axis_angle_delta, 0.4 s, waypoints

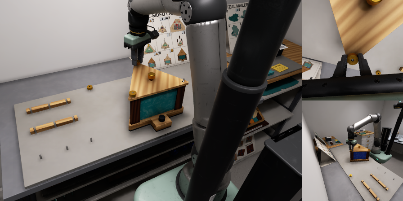R 535 -7 189, 0 0 -100, -37 93 0, 25. Base. Camera -210 366 660, 66 -40 -63, -48 -88 6

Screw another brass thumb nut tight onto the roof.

position: 0.1 0.0 0.1; rotation: 0.03 -0.02 1.00 0.8; gripper: 3.9
base: 0.0 -0.1 0.0
